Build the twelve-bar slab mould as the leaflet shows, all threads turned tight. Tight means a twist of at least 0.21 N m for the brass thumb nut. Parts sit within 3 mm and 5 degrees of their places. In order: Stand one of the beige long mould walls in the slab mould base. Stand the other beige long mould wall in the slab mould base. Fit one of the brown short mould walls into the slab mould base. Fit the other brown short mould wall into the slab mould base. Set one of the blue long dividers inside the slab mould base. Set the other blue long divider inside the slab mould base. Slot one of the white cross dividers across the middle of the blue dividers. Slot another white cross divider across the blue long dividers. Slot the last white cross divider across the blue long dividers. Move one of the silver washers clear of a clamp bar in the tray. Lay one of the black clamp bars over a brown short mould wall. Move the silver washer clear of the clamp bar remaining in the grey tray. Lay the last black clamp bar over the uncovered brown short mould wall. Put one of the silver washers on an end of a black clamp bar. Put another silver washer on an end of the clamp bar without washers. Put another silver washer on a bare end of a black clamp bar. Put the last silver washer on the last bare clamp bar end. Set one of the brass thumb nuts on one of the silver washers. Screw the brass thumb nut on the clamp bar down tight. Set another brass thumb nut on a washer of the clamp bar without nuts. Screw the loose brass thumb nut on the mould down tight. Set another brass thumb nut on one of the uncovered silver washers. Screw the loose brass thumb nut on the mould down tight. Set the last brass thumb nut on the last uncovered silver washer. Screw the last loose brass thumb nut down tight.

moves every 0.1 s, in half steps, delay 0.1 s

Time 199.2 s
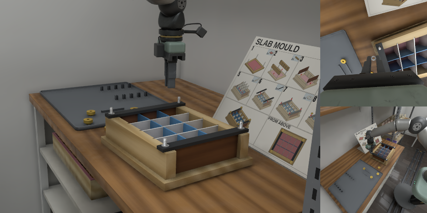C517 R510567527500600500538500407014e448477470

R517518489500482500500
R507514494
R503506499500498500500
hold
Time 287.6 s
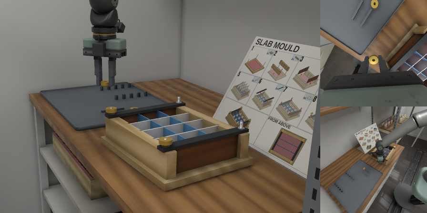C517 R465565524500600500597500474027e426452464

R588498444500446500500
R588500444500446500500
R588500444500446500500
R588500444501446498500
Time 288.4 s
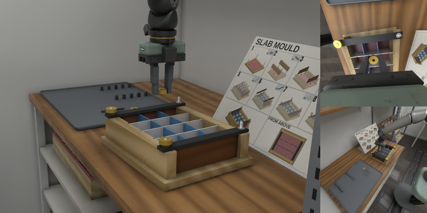C517 R504564500500600500584500555027e445463445

R588500444501446498500
R588500444500446500500
R587502445500446500500
R585502445501448498500
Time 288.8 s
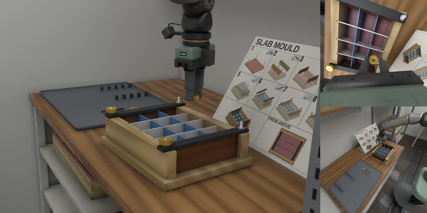C517 R524564487500600500555500584027e454474438

R582504448501450498500
R573508455498454499500
R562512461498462499500
R547514471501470498500
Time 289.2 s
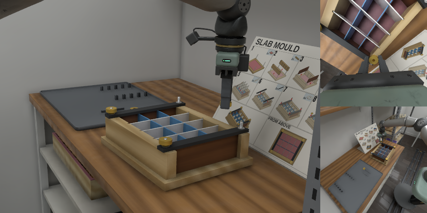C517 R541566476500600500521500598027e462487435

R534518479501478498500
R519516488500488500500
R508512497500494500500
R503508499
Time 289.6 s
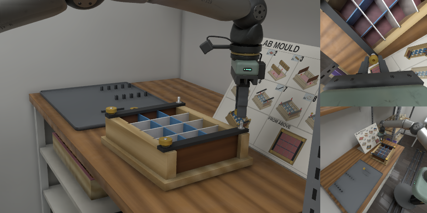C517 R547569472500600500507500600027e466497436

hold
hold
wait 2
R504504500500490500500
R507508498500480500500
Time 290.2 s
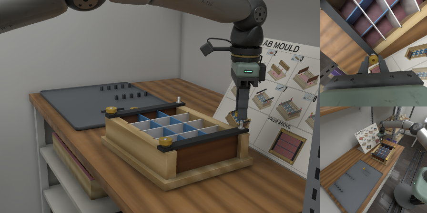C517 R548570472500600500506500600027e466497436

R505512498500486500500
R501510498
R500510500
R500512500
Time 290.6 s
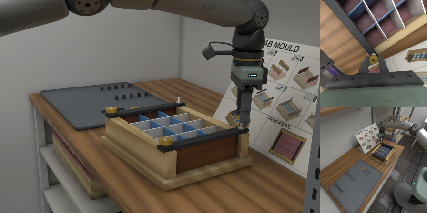C517 R549572472500600500497500600027e466499436

R500516500
R500516500
hold
hold
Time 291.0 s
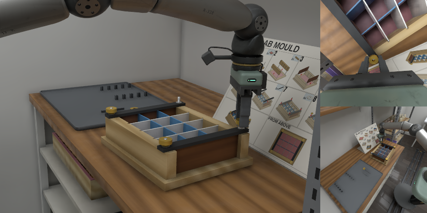C517 R548575472500600500497500600027e467500436

R502504501500546500500
R502504501500592500500e498498506
R502504501500608500500
R502502501500610500500
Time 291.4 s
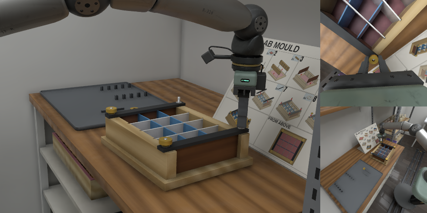C517 R548575472500600500540500591027e466499437

R502502501500610500500
R502502501500610500500
R502502501500610500500
R502502501500610500500
